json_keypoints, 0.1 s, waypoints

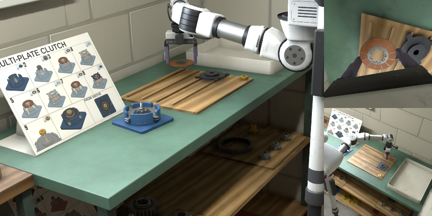R 835 -264 75, 0 0 -100, -90 -43 0, 99. Base. Camera -336 1479 649, 56 -76 -35, -82 -58 -6
{"arm": {"points": [834.4, -263.9, 194.6, 888.8, -238.6, 74.7, 781.1, -290.1, 74.4]}, "base": [0.0, 0.0, 0.000]}

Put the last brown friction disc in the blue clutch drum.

{"arm": {"points": [810.5, -190.0, 203.8, 862.1, -170.9, 84.0, 759.7, -209.4, 83.6]}, "base": [0.0, 0.1, 0.000]}
